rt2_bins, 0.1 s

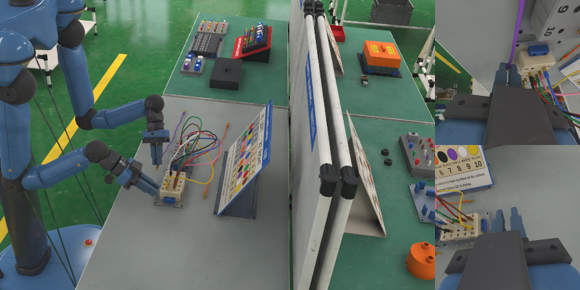R 486 -208 147, 82 0 -58, 0 -100 -1, 15. L 441 50 69, 15 -53 -84, 96 -11 24, 8. Base. Camera 775 -1436 1189, -6 83 -56, 99 11 6

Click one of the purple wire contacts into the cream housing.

0 128 128 128 128 128 128 213 129 126 133 138 118 123 255 128 128 128
